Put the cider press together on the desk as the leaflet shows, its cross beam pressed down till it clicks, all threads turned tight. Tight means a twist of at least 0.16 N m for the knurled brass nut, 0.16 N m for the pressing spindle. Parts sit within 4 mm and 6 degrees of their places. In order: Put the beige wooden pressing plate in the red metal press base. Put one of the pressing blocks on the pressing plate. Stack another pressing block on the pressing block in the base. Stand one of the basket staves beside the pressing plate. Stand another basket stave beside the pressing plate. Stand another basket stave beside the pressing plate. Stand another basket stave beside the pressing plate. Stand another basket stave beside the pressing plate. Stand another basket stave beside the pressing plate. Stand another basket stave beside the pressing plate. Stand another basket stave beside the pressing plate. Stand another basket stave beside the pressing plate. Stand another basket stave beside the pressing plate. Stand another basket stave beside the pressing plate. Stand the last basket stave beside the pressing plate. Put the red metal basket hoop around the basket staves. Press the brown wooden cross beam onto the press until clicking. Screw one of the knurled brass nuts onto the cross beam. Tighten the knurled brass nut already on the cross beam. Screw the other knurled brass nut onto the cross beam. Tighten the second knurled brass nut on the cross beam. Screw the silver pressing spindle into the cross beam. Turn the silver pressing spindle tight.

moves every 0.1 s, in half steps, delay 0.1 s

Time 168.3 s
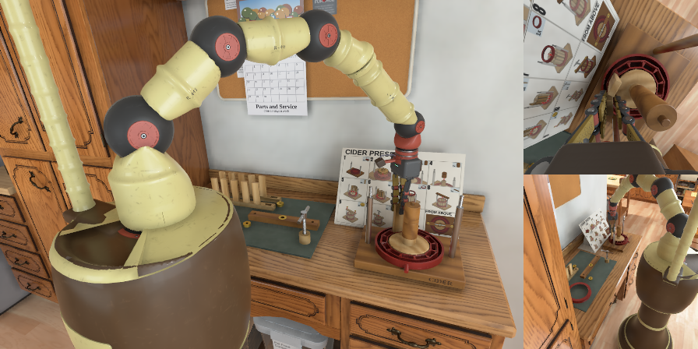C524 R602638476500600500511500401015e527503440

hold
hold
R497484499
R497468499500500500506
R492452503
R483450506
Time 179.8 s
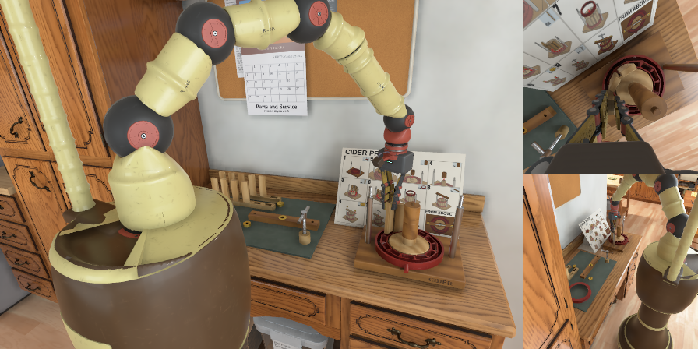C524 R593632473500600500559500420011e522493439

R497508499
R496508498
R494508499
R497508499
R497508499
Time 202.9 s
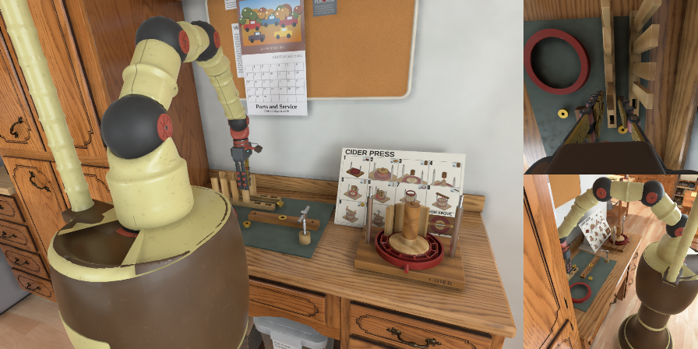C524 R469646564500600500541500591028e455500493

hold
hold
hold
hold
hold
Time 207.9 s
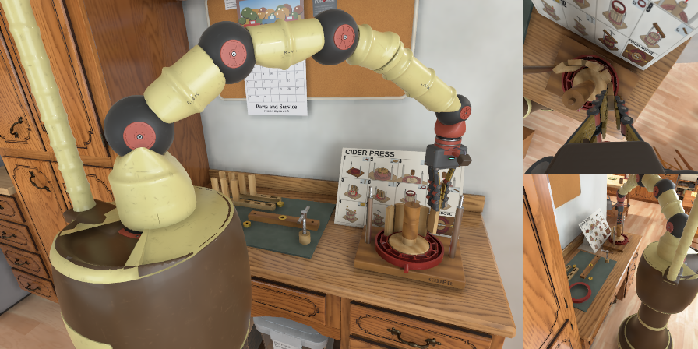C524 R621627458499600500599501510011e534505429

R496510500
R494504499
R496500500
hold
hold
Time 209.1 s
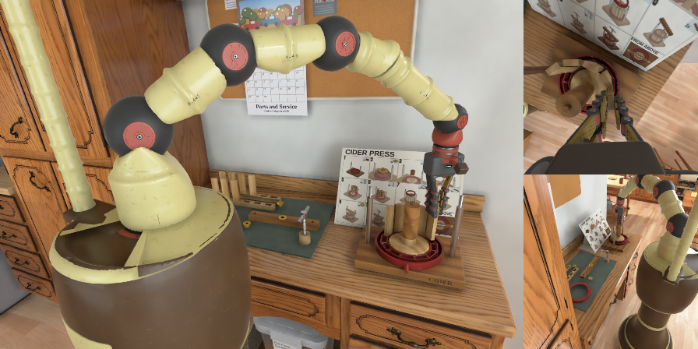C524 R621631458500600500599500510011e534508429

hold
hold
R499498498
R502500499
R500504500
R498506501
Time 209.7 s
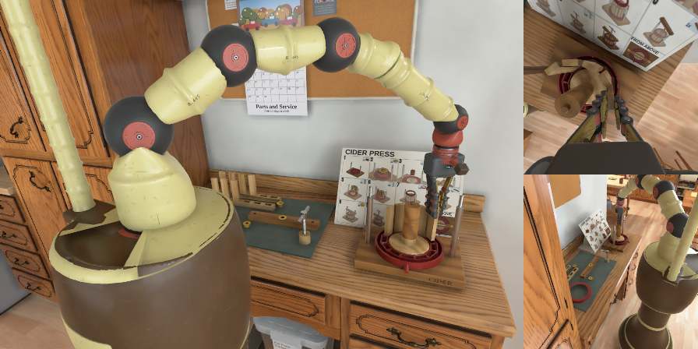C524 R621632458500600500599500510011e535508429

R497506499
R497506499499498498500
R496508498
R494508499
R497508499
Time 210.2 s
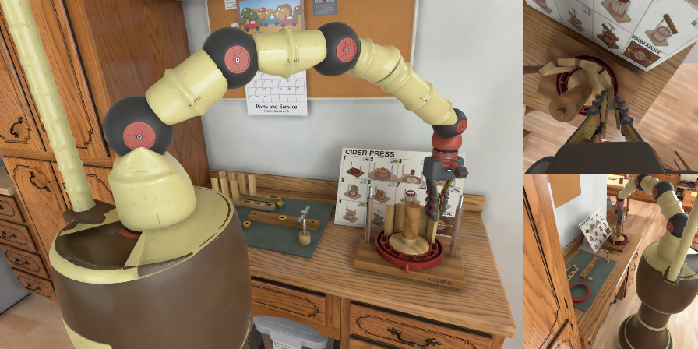C524 R621635458500600500599500511011e535510430

R497506499
R497508499
R497506499
R497506499
hold
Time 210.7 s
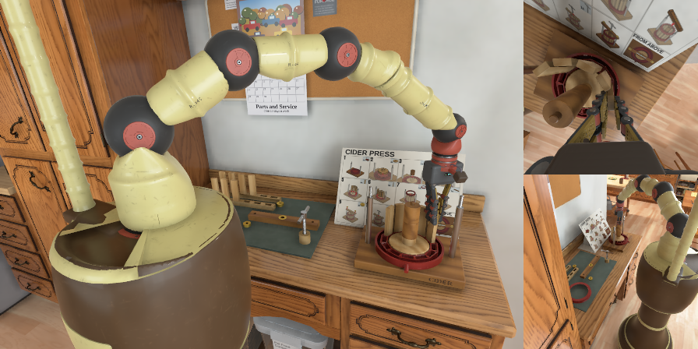C524 R621638458500600500599500511011e536513430

R497496499
hold
hold
hold
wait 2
R496496498502500499511
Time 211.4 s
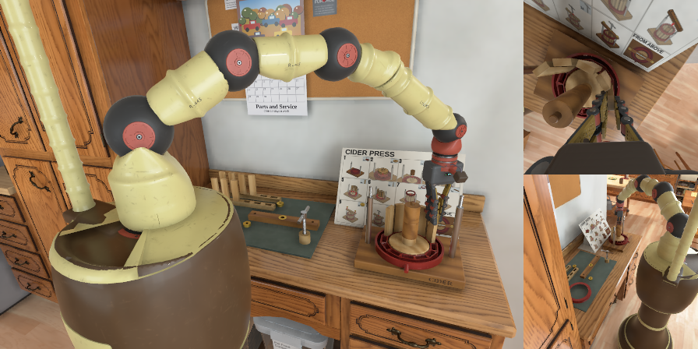C524 R621638459500600500599500511011e536513430

hold
hold
hold
R496496500
hold
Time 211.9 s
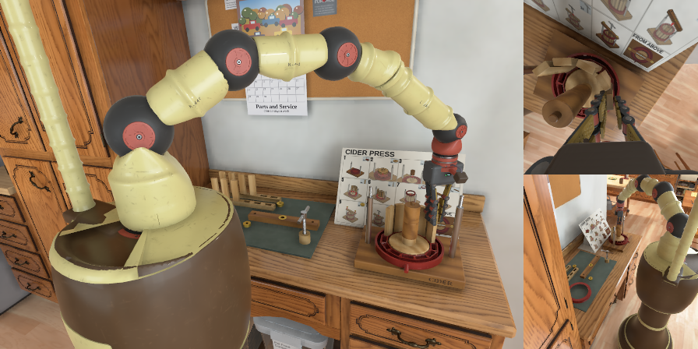C524 R621638458500600500599500511018e536513430

hold
R496482498
R496462498
R497434499
R494414499500500500506
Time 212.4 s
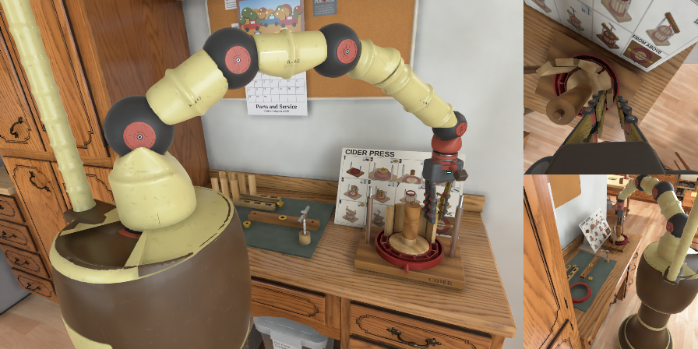C524 R621635458501600500599499511022e535510430

R490410506
R480418513
R458444531501494502500
R439470549501488502500
R420492564498484501500
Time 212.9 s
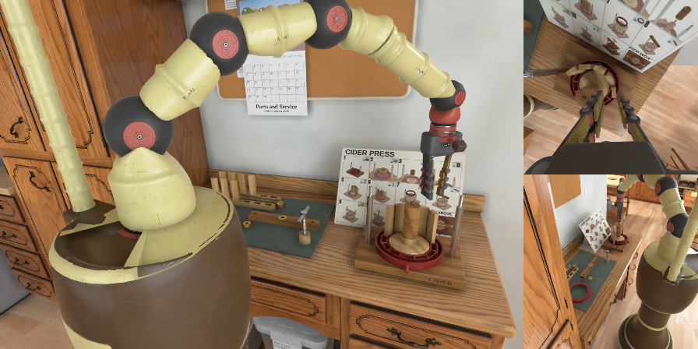C524 R617615462501600501599499513028e529495430

R414500570498482501500
R411504572500482500500
R411506572500482500500
R411506572500482500500
R411506572501482502500
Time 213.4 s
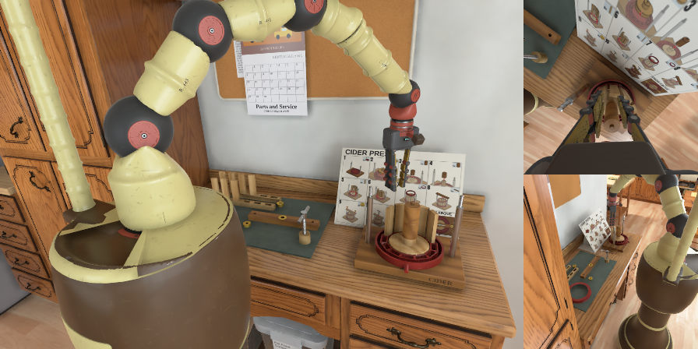C524 R595616480501600500596499528028e518486440

R411506572501482502500
R411506572501482502500
R411506572501482502500
R412506571500482500500
R410508570500482500500
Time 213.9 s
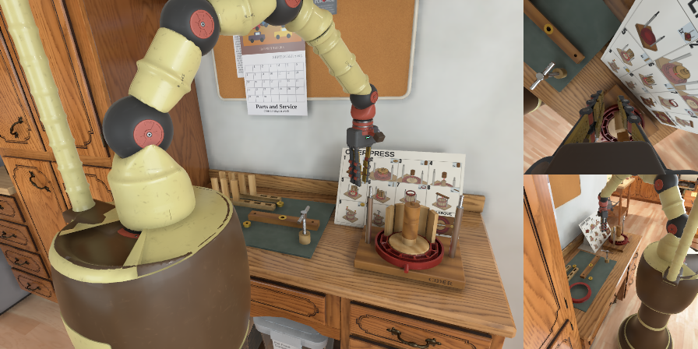C524 R572619500501600500590499544028e507482451

R411508572501482502500
R413504572503482501500
R412506571501482502500
R409506570500480500500
R411508572500480500500
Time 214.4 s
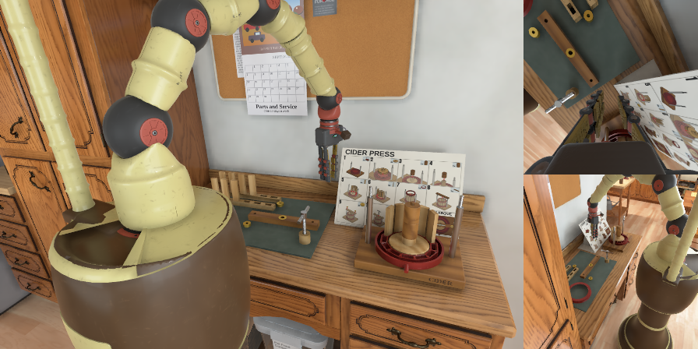C524 R549622519501600500581499558028e496481462

R412508571501482502500
R413508572501482502500
R414506570501482502500
R414506570503482501500
R414506570503482501500
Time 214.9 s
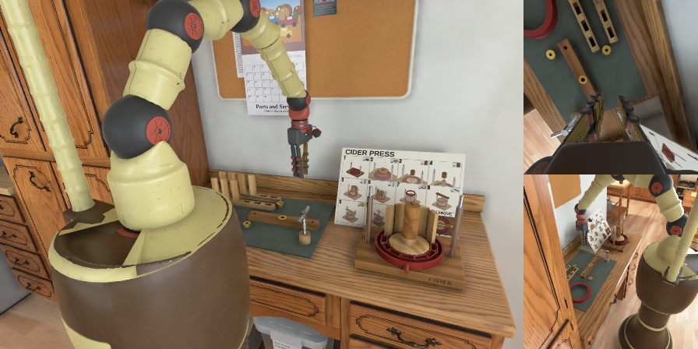C524 R526625539501600500570500571028e484484473

R414506570501482502500
R415508571501482502500
R415508571501482502500
R414508570503482501500
R416506568503482501500
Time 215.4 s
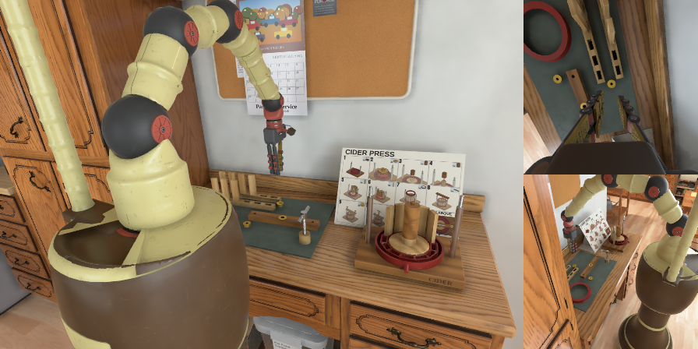C524 R503628558500600500557500582028e472490484

R417506567501482502500
R419506566501482502500
R430512557503484501500
R445516545503488501500
R465516527503492501500
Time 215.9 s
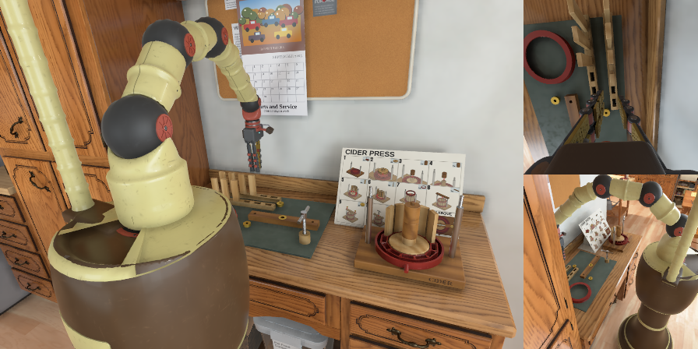C524 R481631577500600500543500590028e460499494

R483514514
R494510502
hold
R501496497500500500500
hold
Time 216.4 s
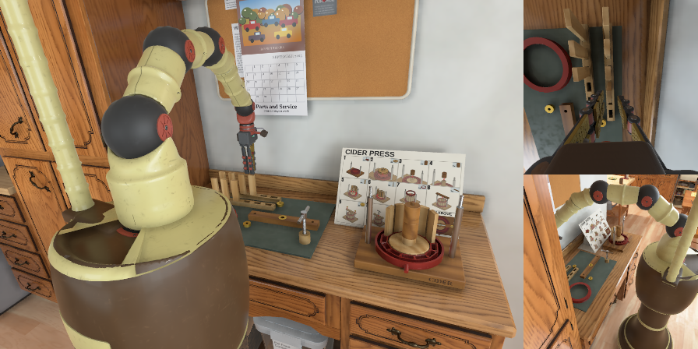C524 R476635581500600501540499592028e457504496

hold
hold
hold
R501496494
R506496494
hold
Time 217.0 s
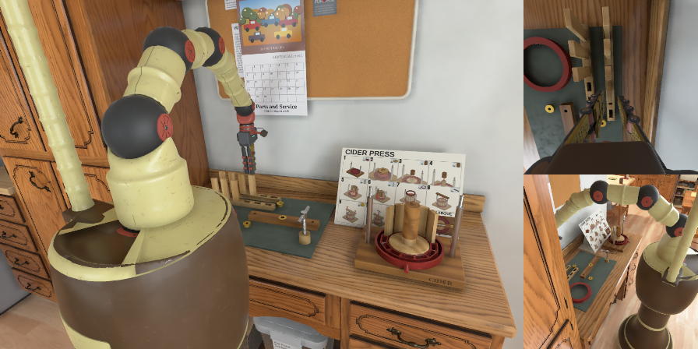C524 R476635581500600500540500592028e457504496

hold
R500496496
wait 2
R498508494
R496522493
R496536493
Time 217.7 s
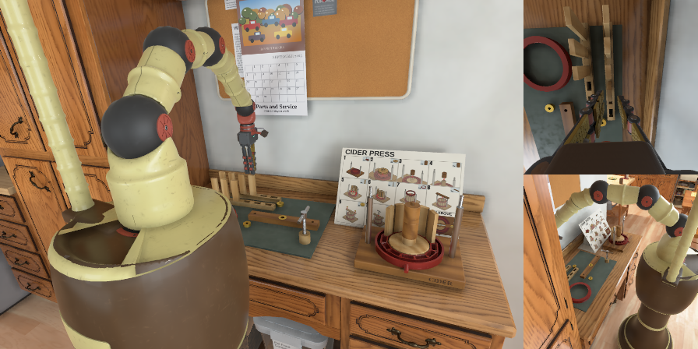C524 R477635581500600500540499592028e457504496

R498540497
R500534496
R501522494
R501506497
hold
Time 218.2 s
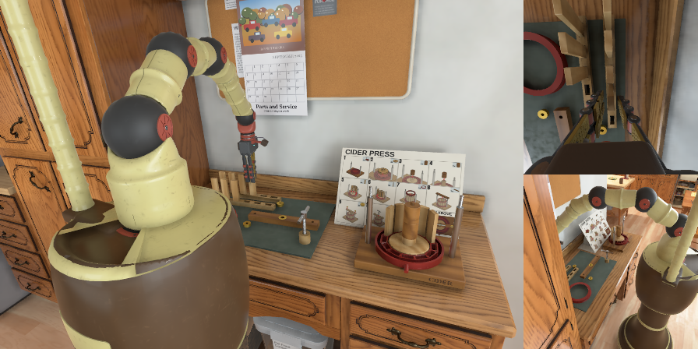C524 R476645580500600500540500592028e458511498

hold
R501496497500500500479
hold
hold
hold
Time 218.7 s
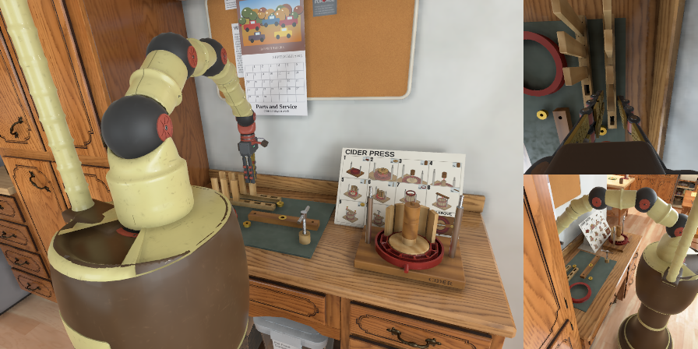C524 R476646580500600500540500592028e458511498

hold
hold
hold
hold
R501494497501500502496
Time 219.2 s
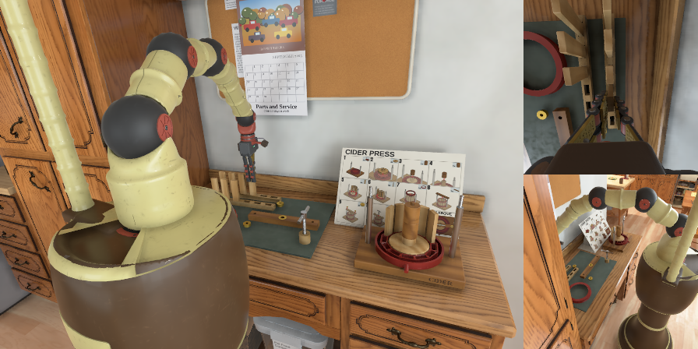C524 R476646580500600500540500592011e458511498

R501482497
R501464494
R510450489
R518448479500502500500
R537452462500510500500
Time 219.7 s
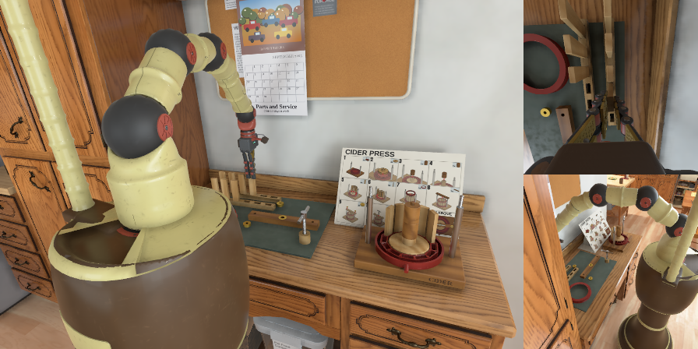C524 R477640580500600501540499592011e458506497

R556456447500516500500
R572458435498520501500
R577460427497524499500
R577460427497526499500
R576462425497524499500
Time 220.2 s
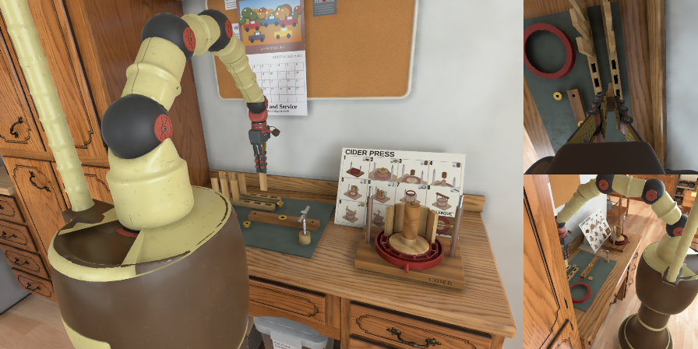C524 R492629566500600501553499585011e466492488

R577462427500524500500
R578464426500524500500
R580466425497524499500
R580466425497524499500
R578464426499524498500
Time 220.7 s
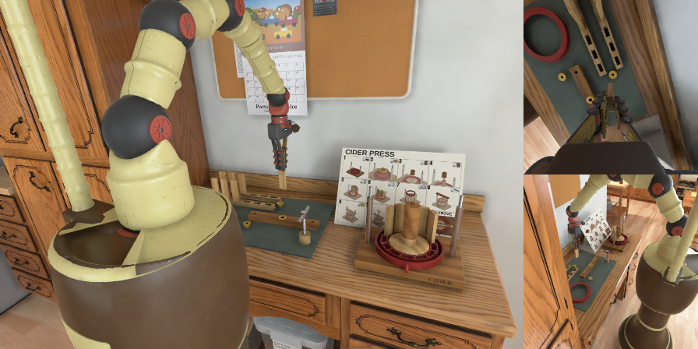C524 R512621547500600501571499571011e476481476

R578466426500524500500
R578466426498524501500
R578466426498524501500
R578466426497524499500
R578466426499524498500
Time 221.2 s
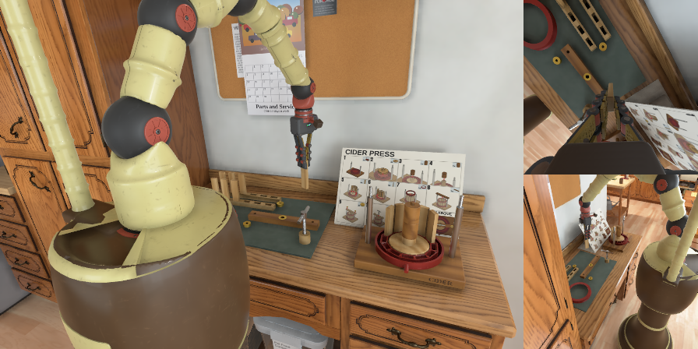C524 R533612528499600501585500553011e486473464

R577466427499526498500
R577464427499526498500
R577464427498524501500
R578466426498524501500
R579466428499524498500
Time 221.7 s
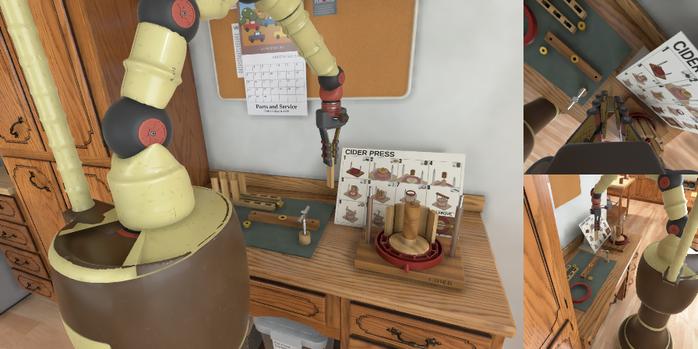C524 R554604509500600501595500533011e494469452

R578466429499524498500
R575466428499524498500
R575466428499524498500
R575466428500524500500
R576468430500524500500
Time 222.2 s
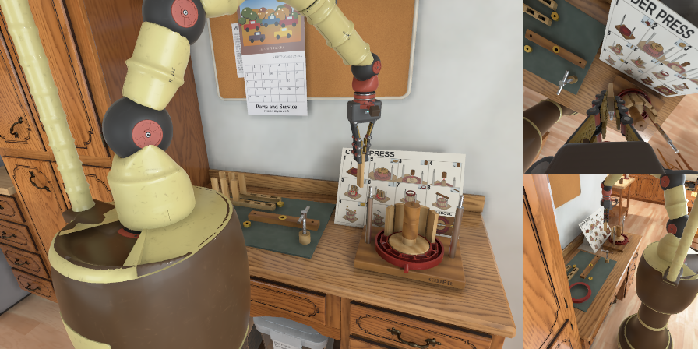C524 R575596489500600501599500511011e502467441

R577470427499524498500
R577472427499524498500
R577482427499524498500
R577492427499524498500
R575508428499524498500
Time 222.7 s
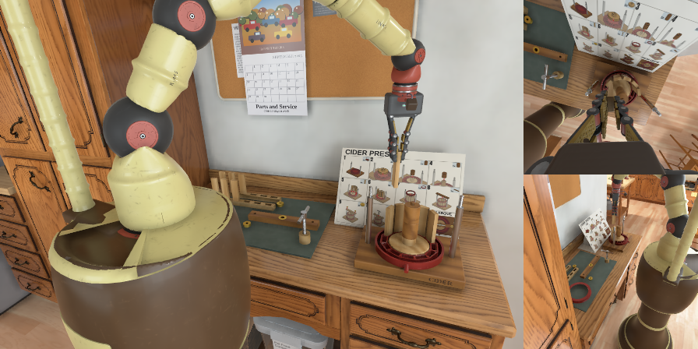C524 R597589470500600501599500489011e512470431

R573522432499522498500
R559542441500522500500
R548558453499522498500
R536576463499520498500
R524590475499518498500
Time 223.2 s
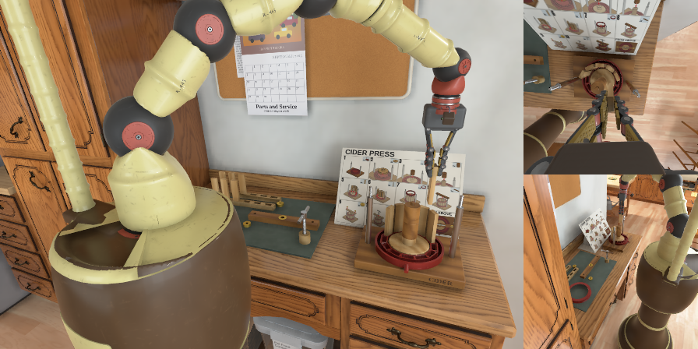C524 R614596454499600501595501470011e525482424

R511600484501512497500
R503598493
R497586499
R496568500499500498500
R496546500
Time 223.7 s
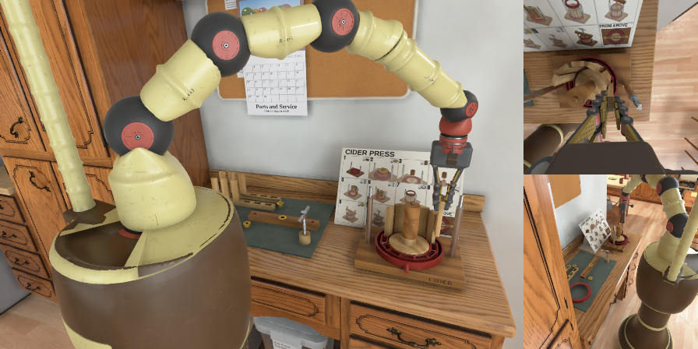C524 R619623449499600501592501460011e533499424

R496528500
R496512500
R496504500
hold
hold
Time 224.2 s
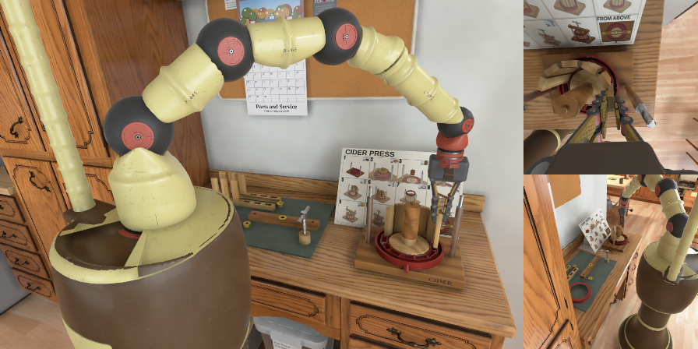C524 R619632450500600500591500460011e534504425

hold
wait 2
R493496500
R491496501
hold
hold
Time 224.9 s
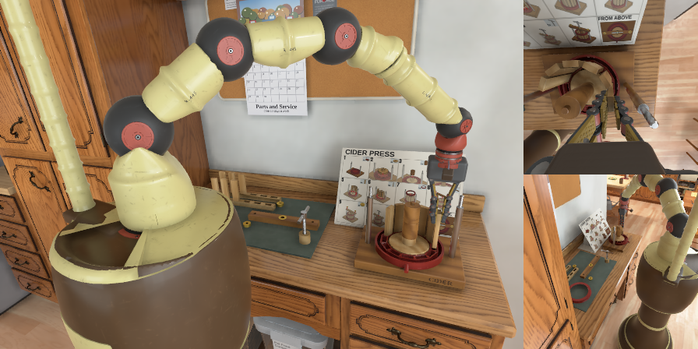C524 R619632450500600500591500460011e534504425

hold
hold
R498498501
R498500501
R498504501
R497506499
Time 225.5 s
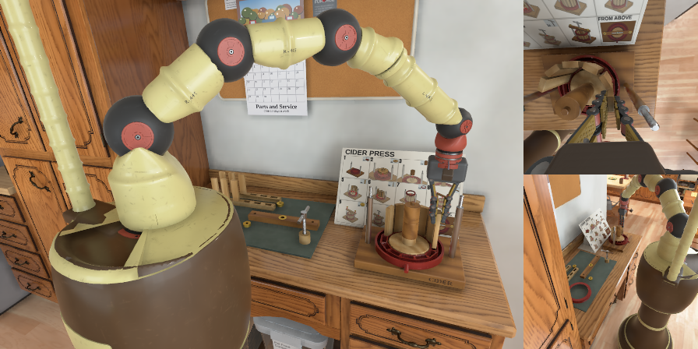C524 R619632450500600500591500460011e534505425

R497508499
R496508498
R497508499
R497508499
R497508499
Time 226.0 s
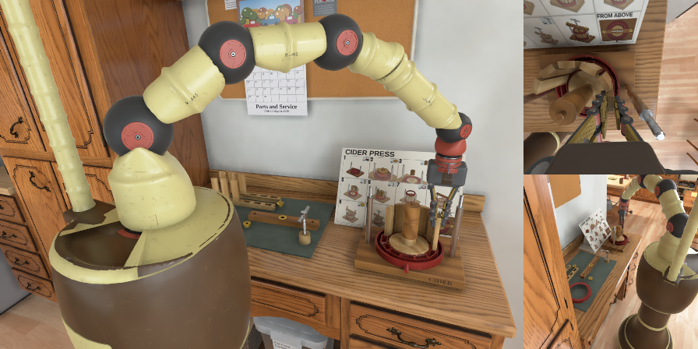C524 R619636450500600500591500460011e535507425

R497506499501500497500
R496506500
R496506500
R497504499
hold
